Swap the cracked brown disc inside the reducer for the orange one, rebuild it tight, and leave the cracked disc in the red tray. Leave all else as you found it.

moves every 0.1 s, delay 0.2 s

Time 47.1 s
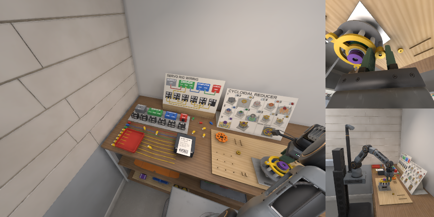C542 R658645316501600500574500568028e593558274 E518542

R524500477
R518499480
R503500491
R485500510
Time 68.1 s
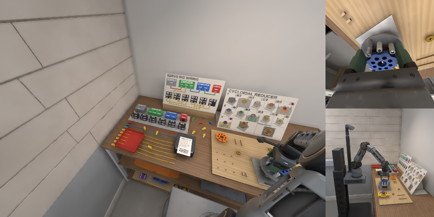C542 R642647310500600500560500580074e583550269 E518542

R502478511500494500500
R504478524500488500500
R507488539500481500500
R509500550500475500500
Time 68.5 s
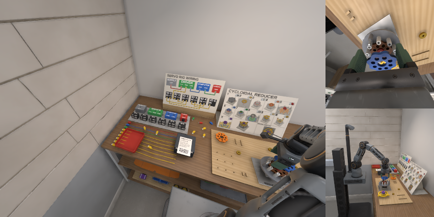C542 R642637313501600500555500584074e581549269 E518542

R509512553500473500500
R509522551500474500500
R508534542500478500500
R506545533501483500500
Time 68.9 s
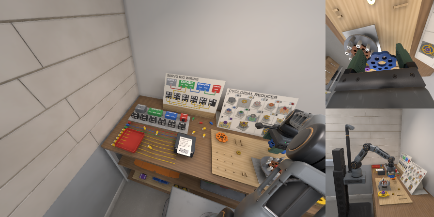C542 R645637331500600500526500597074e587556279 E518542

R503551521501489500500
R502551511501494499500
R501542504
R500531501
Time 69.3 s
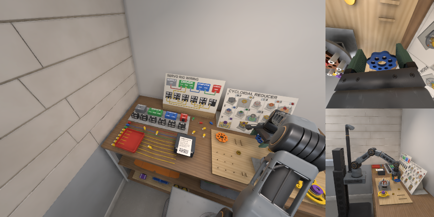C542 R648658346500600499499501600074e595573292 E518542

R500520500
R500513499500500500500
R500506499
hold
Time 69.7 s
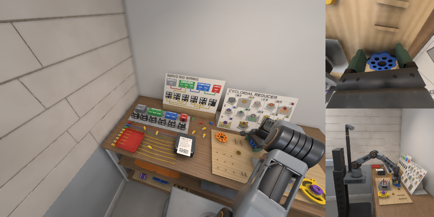C542 R648670347501600500498500600074e597577294 E518542

R500500500
hold
R500500500500500500510
hold
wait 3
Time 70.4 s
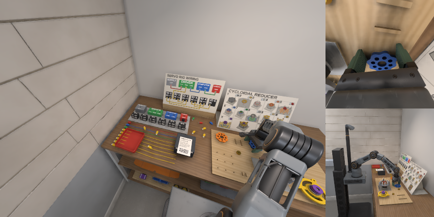C542 R648671347501600500498500600074e597578294 E518542

hold
R500499500
R500492500
R500482500
R500471500
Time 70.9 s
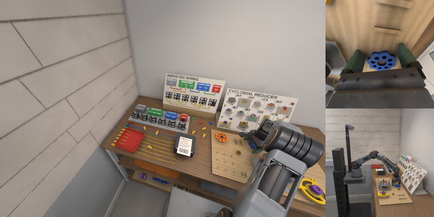C542 R648670347501600500498500600084e597577294 E518542

R500463500
R500454496500501500500
R500448490500502500460
R501450477500505500460
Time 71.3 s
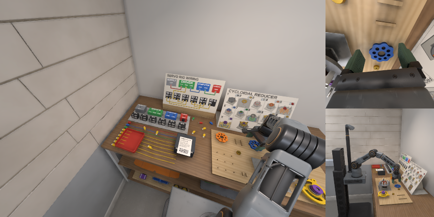C542 R648657346501600500498500600084e593570291 E518542

R501458464500507501460
R501472453500510501500
R500484446499511500460
R500494442499512500461
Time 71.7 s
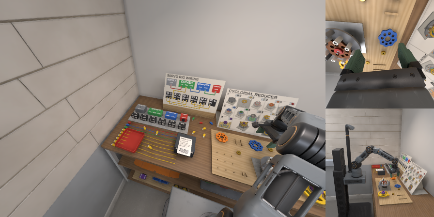C542 R648637335501600501506499600076e588557279 E518542

R500501443499511500500
R500512454500509500500
R500522469500507500500
R501524484
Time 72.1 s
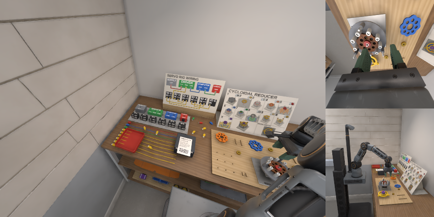C542 R648635311501600500523499597040e584549268 E518542

R501519494
R500510499499500500500
hold
hold
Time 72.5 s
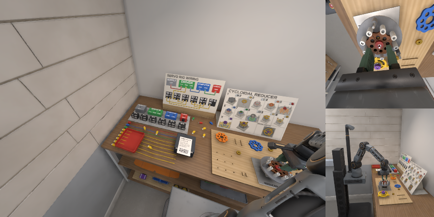C542 R648643305501600500527499596033e585550267 E518542

R500508500500498500497
R500516500500496500497
R500518500
R500515500500499500500
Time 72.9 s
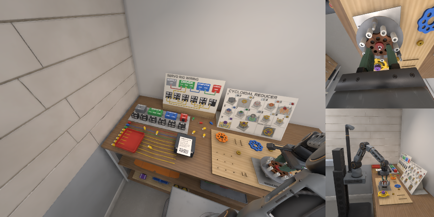C542 R648646305501600500525500597033e587551268 E518542

R500509499
hold
hold
R500499500500500500470
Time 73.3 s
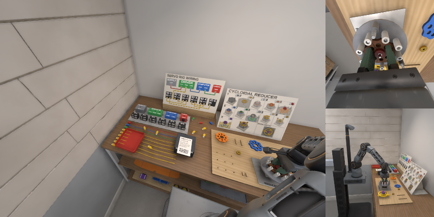C542 R648652305501600500523500597030e589553269 E518542

hold
R500500500
hold
hold
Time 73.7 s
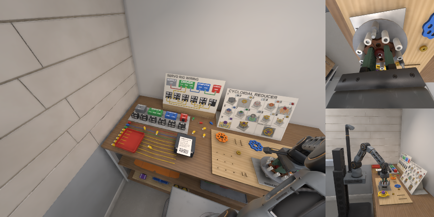C542 R648652305501600500523500597023e589553269 E518542

hold
R500490500
R500479500
R500473500
R501473501500501500500
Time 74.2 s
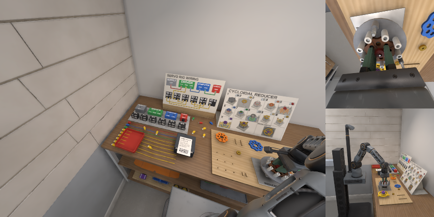C542 R648647305501600500523500597023e587551268 E518542

R507473504500507500500
R515475509500516500500
R529485517500530500500
R540496524500542500500
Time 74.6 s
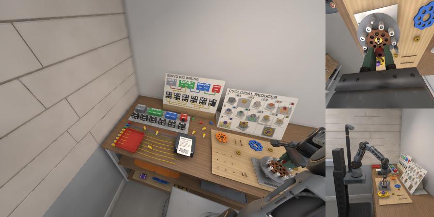C542 R652636307501600500535500594023e585550267 E518542

R545505527500547500500
R545511527500548500500
R542522525500545500500
R538533522501540499500
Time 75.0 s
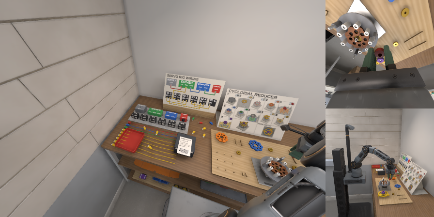C542 R667636316500600499580500560023e595559273 E518542

R530544517501532499500
R521550512500522499500
R512549507500512499500
R505542504500506499500
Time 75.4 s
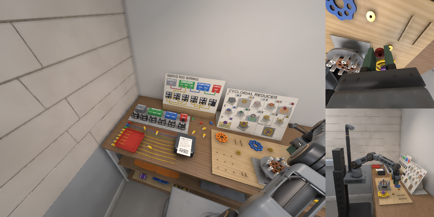C542 R683653325500600500600500507023e611585283 E518542

R502531501
R501522500
R500512500
hold
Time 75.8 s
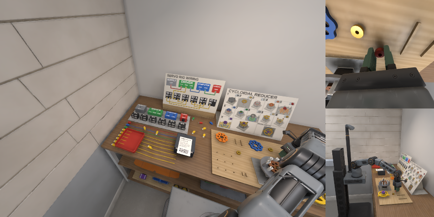C542 R684667326501600499600499502023e614592284 E518542

hold
R500501500500500500510
hold
hold
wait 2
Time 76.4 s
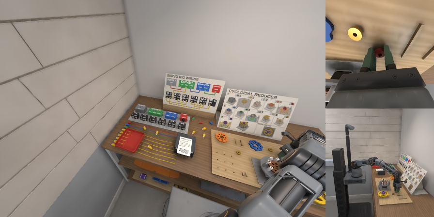C542 R684668326501600500600499502023e614594284 E518542

hold
R500494500
R500484500
R498470499500501500500
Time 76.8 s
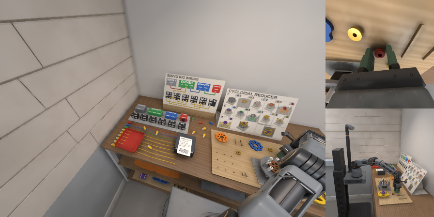C542 R684669326501600500600499502033e614594284 E518542

R496457498500503501500
R490449494500510500493
R481448488500519500500
R469454482500528500500
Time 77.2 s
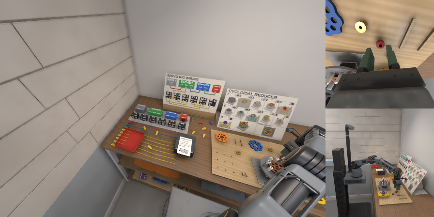C542 R683657325501600500600499500033e612587283 E518542

R460465476500538501500
R453478472500545501500
R449489469500549501500
R452502471499545501500
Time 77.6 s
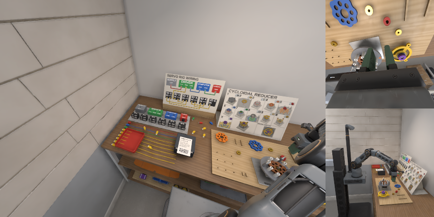C542 R671638318501600500592499461026e601565276 E518542

R461516476499537501500
R475525485499525500500
R489527493500511500500
R497520499
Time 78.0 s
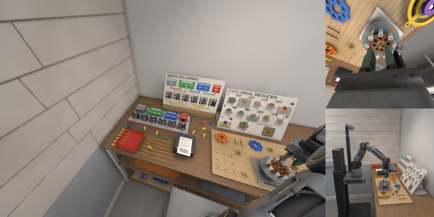C542 R650639306501600500546500411026e585550267 E518542

R500510500500500501500
hold
hold
R500506499
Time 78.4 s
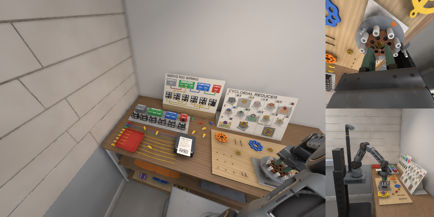C542 R649646305501600500541500409026e587551268 E518542

R499513498
R499516498
R500513499
R500508500
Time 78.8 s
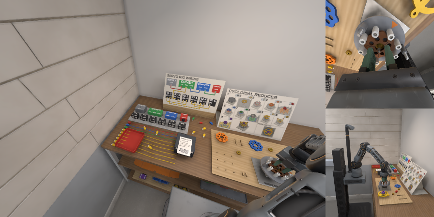C542 R649650304500600500541500409026e588552268 E518542

hold
hold
R500501501500503500500
R500501501500506500500
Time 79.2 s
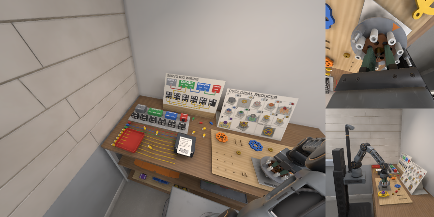C542 R649652304501600500541500409026e589553269 E518542

R500501502500507500500
R499501502500506500500
R499501501500504500500
hold
